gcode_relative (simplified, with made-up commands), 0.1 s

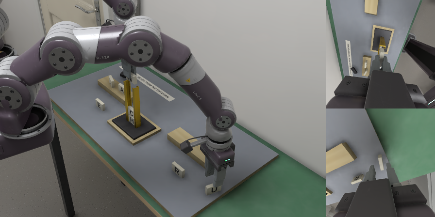R 484 -419 75, -1 1 -100, -8 -100 0, 34. L 417 -37 236, 1 0 -100, -99 -17 -1, 10. Base. Camera -10 -1009 871, 40 70 -59, 87 -49 0

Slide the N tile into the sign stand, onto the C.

T2 G91 G1 X-1.3 Y-0.4 Z-2.9 A0.0 B0.0 C0.0 S0.0
